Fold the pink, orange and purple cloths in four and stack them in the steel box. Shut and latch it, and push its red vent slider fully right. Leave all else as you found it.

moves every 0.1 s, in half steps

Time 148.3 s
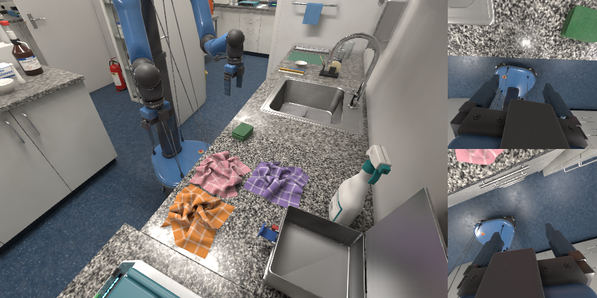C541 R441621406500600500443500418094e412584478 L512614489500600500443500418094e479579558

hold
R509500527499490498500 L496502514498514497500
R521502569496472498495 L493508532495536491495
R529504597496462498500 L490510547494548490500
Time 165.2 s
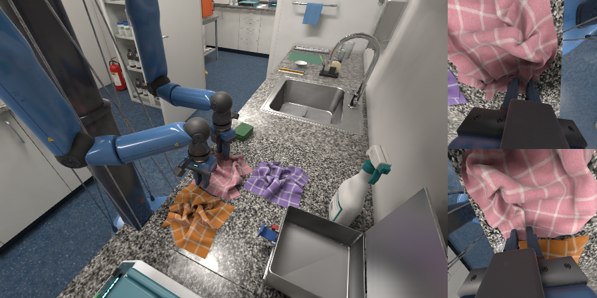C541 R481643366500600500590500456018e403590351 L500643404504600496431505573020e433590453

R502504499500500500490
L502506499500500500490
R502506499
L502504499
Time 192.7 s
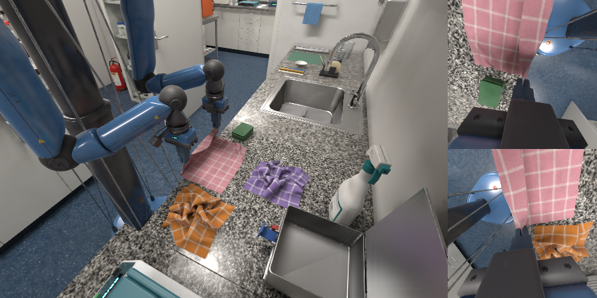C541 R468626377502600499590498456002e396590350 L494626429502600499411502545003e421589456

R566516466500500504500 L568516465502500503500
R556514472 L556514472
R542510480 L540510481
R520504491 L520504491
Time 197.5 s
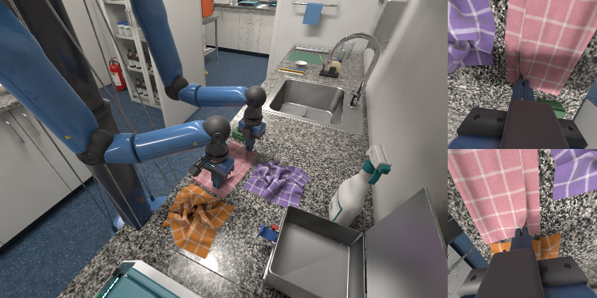C541 R495639361500600500584500446002e416588352 L526641410500600500415500553003e453589443

R499508498 L500520500
R501506497 L502512499
R503504498 L505502497
R505502497 L507494496
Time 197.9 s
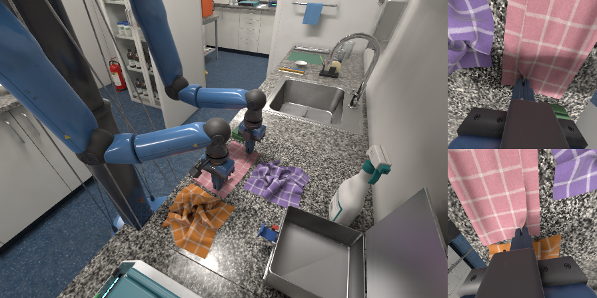C541 R495640361500600500584500446002e416588352 L527643410500600500415500553003e454588442

R503500498 L505486497
R502498499 L503484498
R502496499 L500488500
hold
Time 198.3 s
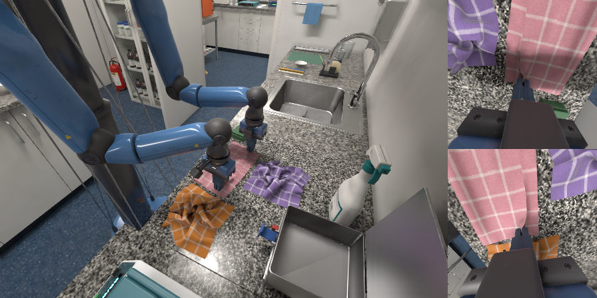C541 R496640360500600500584500446002e417588352 L528640409501600500415501553003e455588442

hold
hold
R506502490500504500500 L511500487500504500500
R511502480500506500508 L518502476500506500508
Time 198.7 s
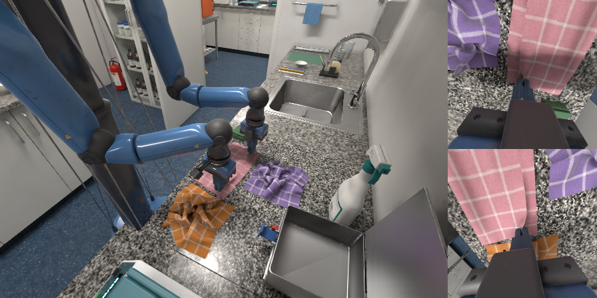C541 R497640359500600499583500445002e417588352 L529640408501600500416501555003e456588441

R512508484 L517508481
R509512492500500500518 L512512488500502500517
R509508495 L508508493
R506502494500500500511 L507502496500500500504
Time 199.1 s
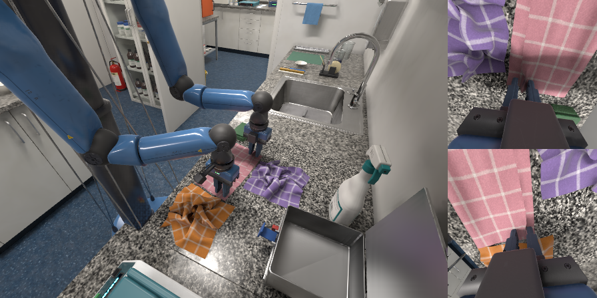C541 R499642357500600500583500445024e419587352 L532642405500600500417500556024e459587439

R508500493 L509500495
R512498493 L512498493
R520498486 L520498486
R527496482500500500508 L527496482500500500509
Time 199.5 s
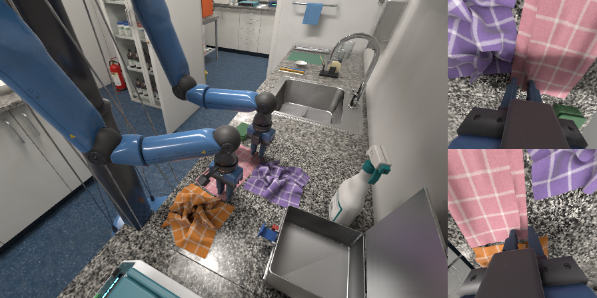C541 R502642354500600500583500444031e422587351 L535642403500600500417500556031e462586438

R525482483500502500500 L525482483500498500500
R515466489500508500510 L517468490500492500509
R497462502500532500500 L499462503500468500500
R479466512500558500508 L481464516500442500508
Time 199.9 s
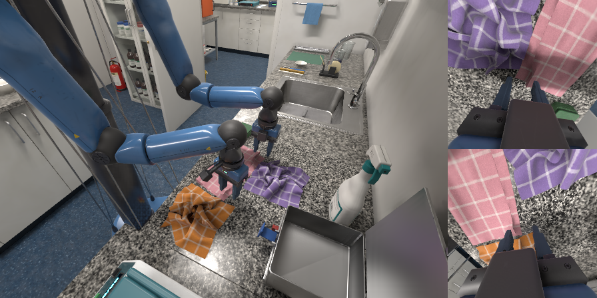C541 R504635353500600500572500431049e425586351 L537636402500600500409500541048e466584436

R466472517500578500500 L469472523500422500500
R461478520500590500508 L465478527500410500508
R462482522500596500500 L465480527500404500500
R462482522500596500508 L467482526500404500508
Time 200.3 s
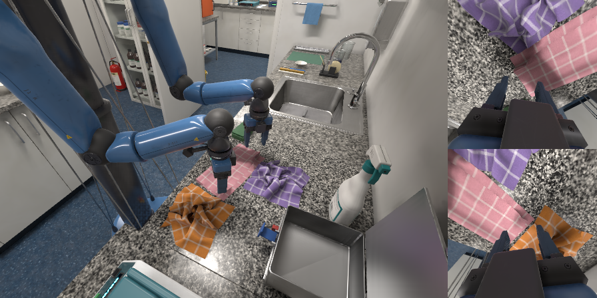C541 R496631358500600500512500401065e419588352 L530631408500600500404500473064e459587440

R461482520500596500500 L468484528500404500500
R463482519500594500504 L468484528500406500504
R470486515501578502500 L474484522500424500500
R479490512501554502500 L481488516500446500500
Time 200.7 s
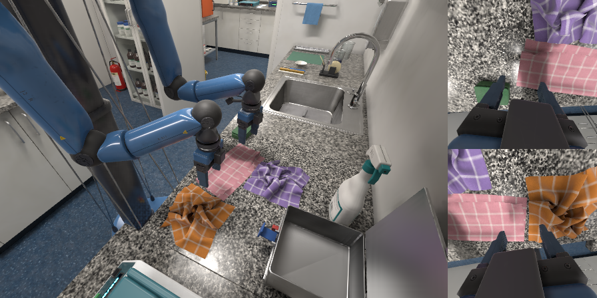C541 R489627361500600500451500413070e412589352 L524627413501600500438501422070e453589443

R490494506500528500500 L488496507501470502500
R497498502500510500500
L502500499
hold
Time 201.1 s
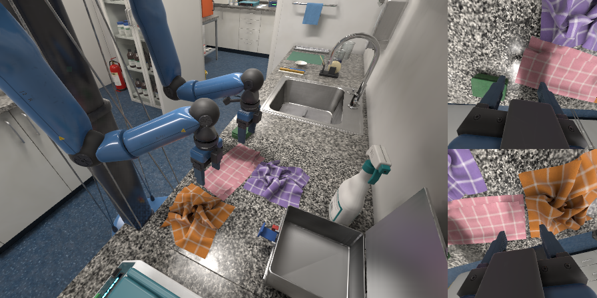C541 R488627362500600500444500417070e411589352 L523627413500600501444500417070e452589444

hold
R500500500
L498498501
L498498501
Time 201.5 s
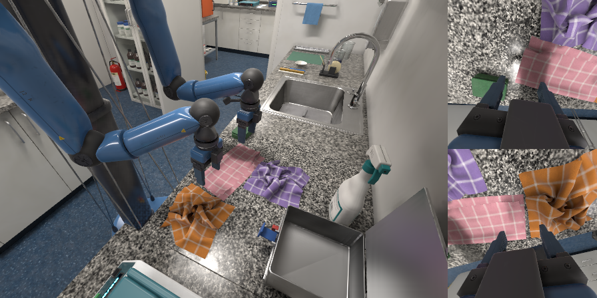C541 R488627362500600500444500417070e411589352 L523627414500600500444500417070e452589444

hold
hold
R492500491 L506518494497504502484
R483500480500500500497 L515536489493506504468
R481500476500502500500 L518540487493506504500
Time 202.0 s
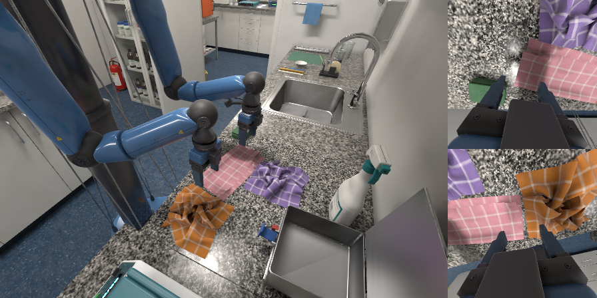C541 R486627360500600500444500417070e410589352 L524631412498600498442497418064e453589443

R483500475 L516540488495508503472
R483500475 L512540493497506502500
R481502476 L507538496
R481500476500502500500 L502534499
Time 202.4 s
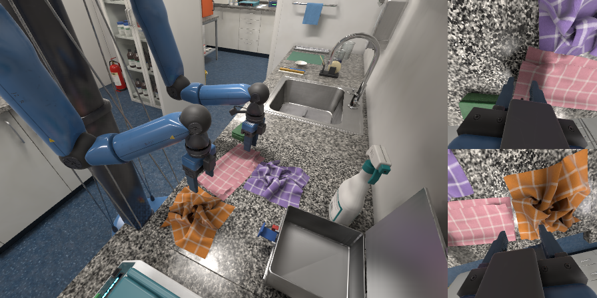C541 R482627354500600500443500418067e405590351 L527640411496600496439494421036e455588443

R481500476 L500528500
R481502476 L499518498
R484500477 L499510498500500500487
R483500475498502501497 L496506498498500501500
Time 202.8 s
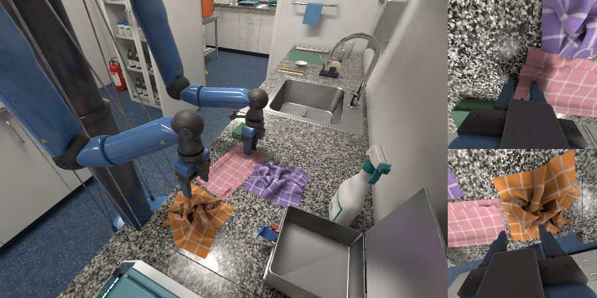C541 R478627349500600500443500418067e402590350 L527644411497600496439495421036e455588443

R483502475 L494506494498500501476
R486502476500502500500 L493506492
R484500477 L492506491497500502463
R482500473500502500500 L491506489
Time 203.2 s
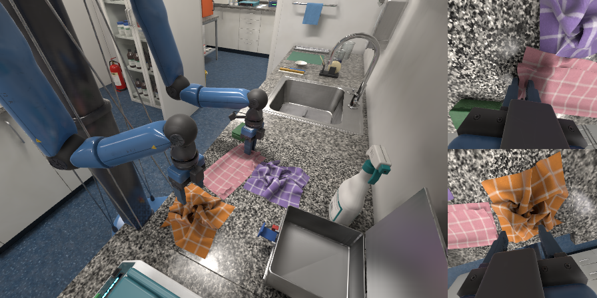C541 R475627344500600500442500419064e398590350 L526644409497600495439494421012e455588443

R482500473 L492506493
R484500477500502500500
R485502479 L497506499
R484502477
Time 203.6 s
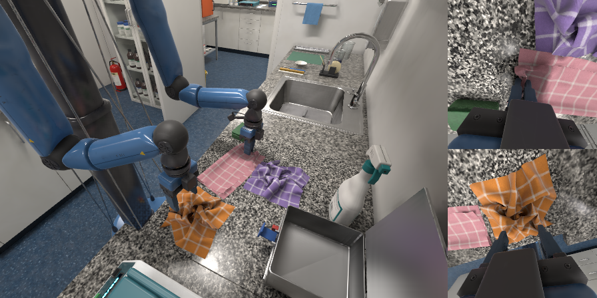C541 R471628338500600500441500420064e395590350 L526644408497600494439493421009e454588443

R483500475498502501497
R483500475
R483502475 L497500499503500501500
R483502475500502500500 L494484494506500499500
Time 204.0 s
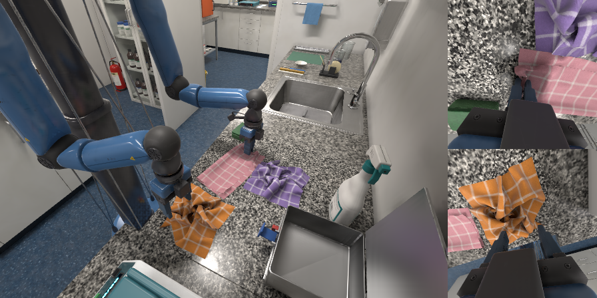C541 R467628333500600500440500420061e392590351 L525644408496600495439494421009e454588443

R484500477 L492466491507502496500
R487498482 L491460489506500494500
R490500487 L492464491506500494500
R494500494 L495480496
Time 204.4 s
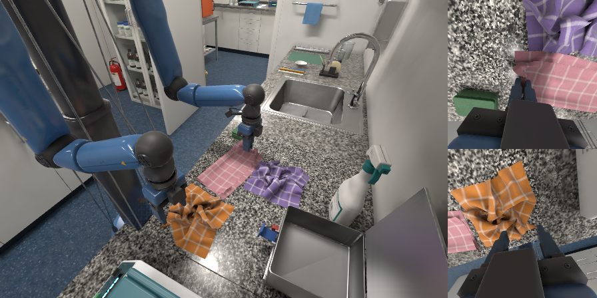C541 R464628329500600500439500421061e391590352 L524636406500600500439500421009e453589442

L497494499
R500500500
hold
hold
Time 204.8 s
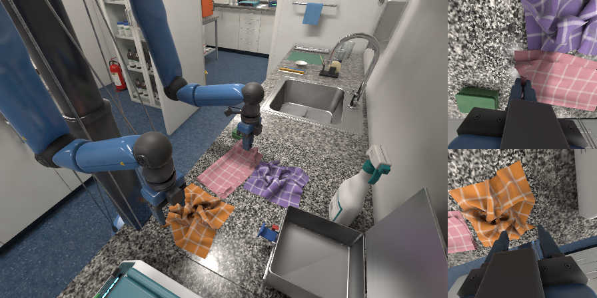C541 R464628329500600500439500421061e390590352 L524635406500600500439500421009e453589442

hold
L509506511
L518510522
L518510522
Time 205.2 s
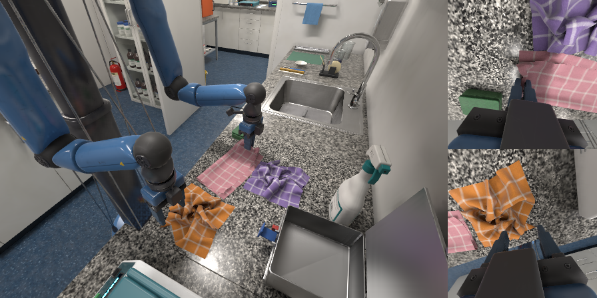C541 R464628328500600500439500421061e390590352 L526637409500600500439500421009e453588442

L515508517
hold
L501500502
hold
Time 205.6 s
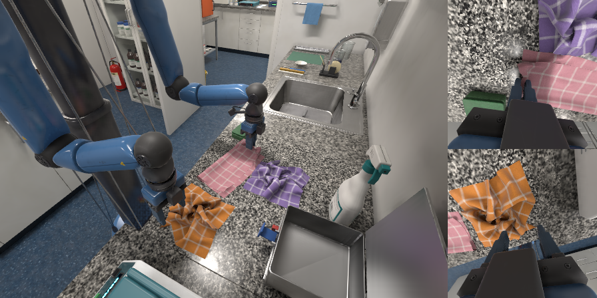C541 R464628329500600500439500421061e390590352 L527638411500600500439500421009e454588442

hold
hold
L481468476500502500500
L461436453500504500500
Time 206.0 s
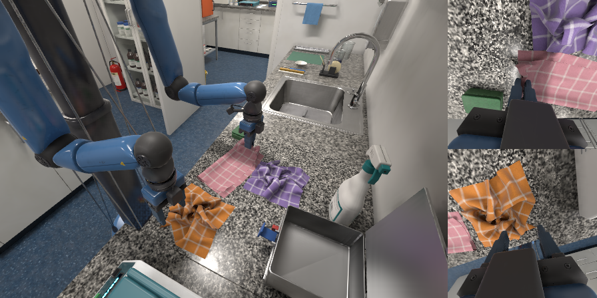C541 R464628329500600500439500421061e390590352 L524633407501600500438500422009e454588442

L451432440499504498500
L446444434498504497500
L442462428497502495500
L441482426
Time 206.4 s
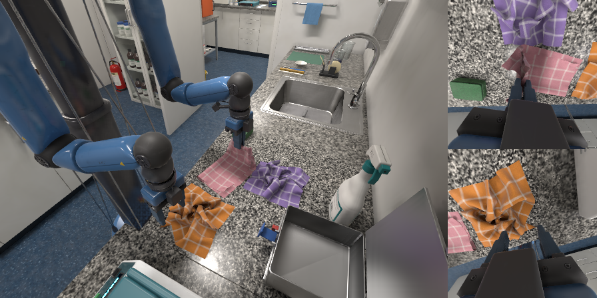C541 R464628328500600500439500421061e390590352 L512622392504600499436502423009e450589440

L441506426499500503500
L443526427502500508500
L447540433502500508500
L452548442
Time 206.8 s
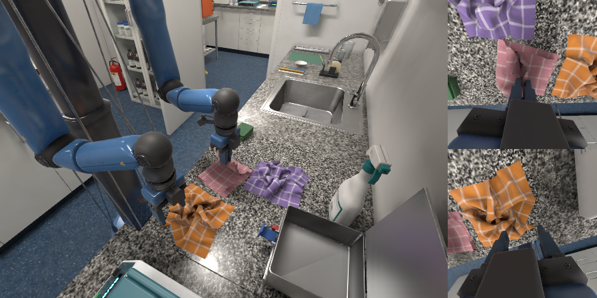C541 R464628329500600500439500421061e390590352 L500629377500600501436501423009e449588436

L459550450
L466548457
L478542471
L489536485500500500511
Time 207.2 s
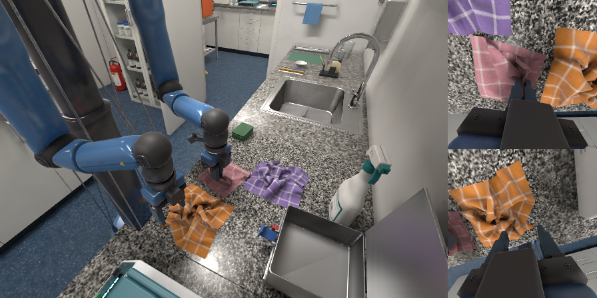C541 R464628329500600500439500421061e390590352 L494639369500600500436500423009e448588434

L494522494
L495510496498500501518
L494502494
L492500491500500500512
